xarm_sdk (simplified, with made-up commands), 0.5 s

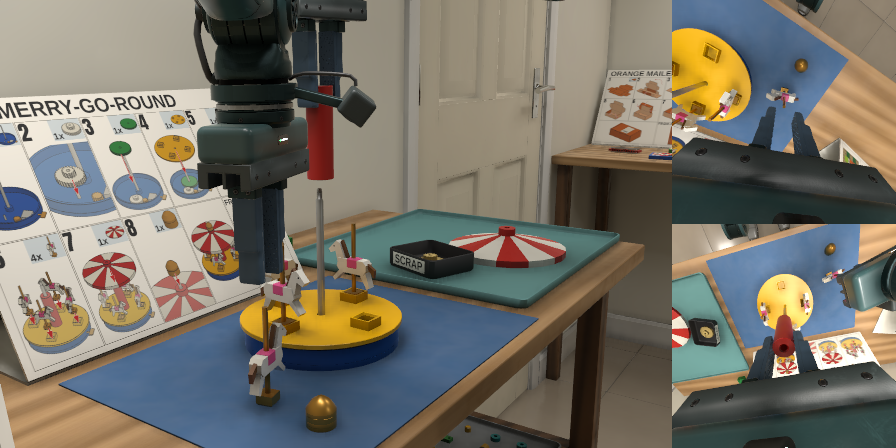R 502 31 264, -1 0 -100, 0 100 0, 27. L 453 180 129, 0 0 -100, -26 97 0, 24. Base. Camera 56 610 293, 58 -79 -22, -81 -59 -1
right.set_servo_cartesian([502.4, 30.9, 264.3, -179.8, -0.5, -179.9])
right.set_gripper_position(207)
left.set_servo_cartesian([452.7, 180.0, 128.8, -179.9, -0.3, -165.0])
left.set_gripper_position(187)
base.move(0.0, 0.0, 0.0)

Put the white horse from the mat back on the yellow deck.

right.set_servo_cartesian([503.4, 33.5, 248.1, -179.8, -0.5, -180.0])
right.set_gripper_position(0)
left.set_servo_cartesian([451.0, 180.1, 94.0, -179.7, -0.8, -164.5])
base.move(-0.2, -0.2, 0.0)
